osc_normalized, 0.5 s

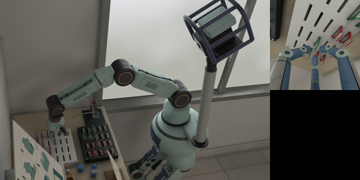R 615 -27 89, 0 -22 -98, 100 0 0, 27, tips 0 -21 147, 18 10 146, -18 11 147. Base. Camera 751 1260 1383, -31 -74 -60, -95 30 12

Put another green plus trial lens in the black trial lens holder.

[0.020, 0.006, -0.024, 0.000, 0.000, 0.000, 0.65, 0.000, 0.018, 0.000, -0.009, -0.006, 0.001, 0.009, -0.007, 0.002, 0.000, 0.000, 0.000]
